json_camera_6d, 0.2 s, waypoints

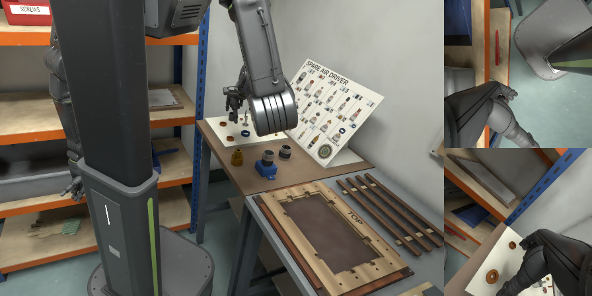R 34 -123 1023, -9 83 55, -30 -55 78, 60, tips 13 -11 103, 13 88 104, 5 37 66, -9 33 59, -17 33 52. L -547 176 1008, -41 86 -31, -5 -36 -93, 81, tips 13 10 103, 18 -89 104, 3 -90 105, -11 -90 102, -24 -88 86. Base. Camera 1375, 9 -83 -55
{"right": {"position": [0.034, -0.123, 1.023], "rotation": [-0.950, 0.090, -0.298, -0.297, -0.548, 0.782], "gripper": 0.060, "thumb": [0.013, -0.011, 0.103], "index": [0.013, 0.088, 0.104], "middle": [0.005, 0.037, 0.066], "ring": [-0.009, 0.033, 0.059], "little": [-0.017, 0.033, 0.052]}, "left": {"position": [-0.547, 0.176, 1.008], "rotation": [0.912, 0.366, -0.185, -0.045, -0.359, -0.932], "gripper": 0.081, "thumb": [0.013, 0.010, 0.103], "index": [0.018, -0.089, 0.104], "middle": [0.003, -0.090, 0.105], "ring": [-0.011, -0.090, 0.102], "little": [-0.024, -0.088, 0.086]}, "base": [0.000, 0.000, 0.000]}

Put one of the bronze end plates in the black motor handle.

{"right": {"position": [0.034, -0.118, 1.025], "rotation": [-0.938, 0.112, -0.328, -0.334, -0.544, 0.770], "gripper": 0.055, "thumb": [0.013, -0.006, 0.104], "index": [0.013, 0.082, 0.105], "middle": [0.005, 0.037, 0.062], "ring": [-0.009, 0.033, 0.056], "little": [-0.017, 0.033, 0.051]}, "left": {"position": [-0.547, 0.176, 1.008], "rotation": [0.912, 0.367, -0.185, -0.045, -0.359, -0.932], "gripper": 0.081, "thumb": [0.013, 0.010, 0.103], "index": [0.018, -0.089, 0.104], "middle": [0.003, -0.090, 0.105], "ring": [-0.011, -0.090, 0.102], "little": [-0.024, -0.088, 0.086]}, "base": [0.000, 0.000, 0.000]}
